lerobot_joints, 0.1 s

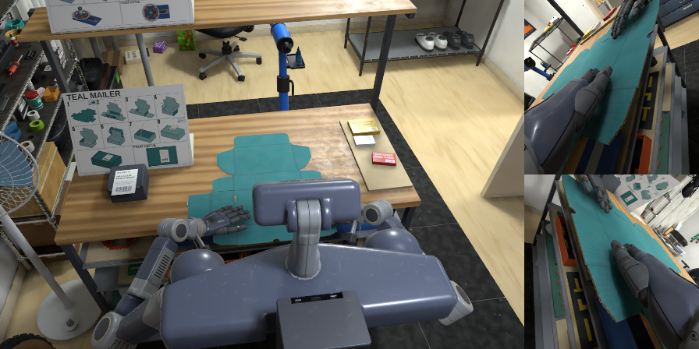R joints 84 45 -90 117 72 -62 -29, 414 -148 837, 16 21 -96, 59 77 26, 28, tips 56 104 74, 27 143 97, 5 151 105, -18 145 97, -40 123 85. L joints 83 52 -91 114 80 -58 -33, 420 159 838, 15 -21 -97, -55 79 -26, 28, tips 55 -104 74, 27 -143 97, 5 -150 105, -18 -148 94, -40 -123 85. Torso joints 483. Base. Camera -392 112 1926, 70 -6 -71, -11 -99 -2
{"right_j1.pos": 84.2, "right_j2.pos": 45.2, "right_j3.pos": -90.2, "right_j4.pos": 117.4, "right_j5.pos": 72.3, "right_j6.pos": -61.7, "right_j7.pos": -28.8, "right_grip.pos": 30, "right_thumb_x.pos": 55.8, "right_thumb_y.pos": 103.7, "right_thumb_z.pos": 73.8, "right_index_x.pos": 26.5, "right_index_y.pos": 143.4, "right_index_z.pos": 96.8, "right_middle_x.pos": 5.0, "right_middle_y.pos": 150.9, "right_middle_z.pos": 104.5, "right_ring_x.pos": -17.6, "right_ring_y.pos": 144.6, "right_ring_z.pos": 97.3, "right_little_x.pos": -39.8, "right_little_y.pos": 122.8, "right_little_z.pos": 85.4, "left_j1.pos": 83.2, "left_j2.pos": 52.1, "left_j3.pos": -91.1, "left_j4.pos": 114.4, "left_j5.pos": 80.3, "left_j6.pos": -58.0, "left_j7.pos": -33.0, "left_grip.pos": 29, "left_thumb_x.pos": 55.3, "left_thumb_y.pos": -103.7, "left_thumb_z.pos": 74.5, "left_index_x.pos": 26.5, "left_index_y.pos": -142.9, "left_index_z.pos": 96.6, "left_middle_x.pos": 4.7, "left_middle_y.pos": -150.5, "left_middle_z.pos": 105.0, "left_ring_x.pos": -18.1, "left_ring_y.pos": -147.6, "left_ring_z.pos": 94.4, "left_little_x.pos": -40.3, "left_little_y.pos": -123.0, "left_little_z.pos": 85.0, "t1.pos": 482.9, "forward.pos": 0.0, "left.pos": 0.0, "turn_left.pos": 0.0}

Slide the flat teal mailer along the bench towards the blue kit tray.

{"right_j1.pos": 83.5, "right_j2.pos": 45.8, "right_j3.pos": -90.0, "right_j4.pos": 117.1, "right_j5.pos": 72.2, "right_j6.pos": -62.4, "right_j7.pos": -28.3, "right_grip.pos": 26, "right_thumb_x.pos": 56.1, "right_thumb_y.pos": 103.7, "right_thumb_z.pos": 74.4, "right_index_x.pos": 26.4, "right_index_y.pos": 143.3, "right_index_z.pos": 96.9, "right_middle_x.pos": 5.0, "right_middle_y.pos": 146.1, "right_middle_z.pos": 109.4, "right_ring_x.pos": -17.6, "right_ring_y.pos": 144.5, "right_ring_z.pos": 97.3, "right_little_x.pos": -39.9, "right_little_y.pos": 122.1, "right_little_z.pos": 86.1, "left_j1.pos": 82.6, "left_j2.pos": 52.6, "left_j3.pos": -91.1, "left_j4.pos": 114.0, "left_j5.pos": 80.0, "left_j6.pos": -58.7, "left_j7.pos": -32.6, "left_grip.pos": 26, "left_thumb_x.pos": 56.1, "left_thumb_y.pos": -104.1, "left_thumb_z.pos": 74.6, "left_index_x.pos": 26.6, "left_index_y.pos": -143.4, "left_index_z.pos": 96.0, "left_middle_x.pos": 5.7, "left_middle_y.pos": -143.5, "left_middle_z.pos": 111.0, "left_ring_x.pos": -18.2, "left_ring_y.pos": -147.8, "left_ring_z.pos": 94.4, "left_little_x.pos": -40.4, "left_little_y.pos": -123.0, "left_little_z.pos": 85.0, "t1.pos": 482.6, "forward.pos": -0.1, "left.pos": -0.1, "turn_left.pos": 0.0}
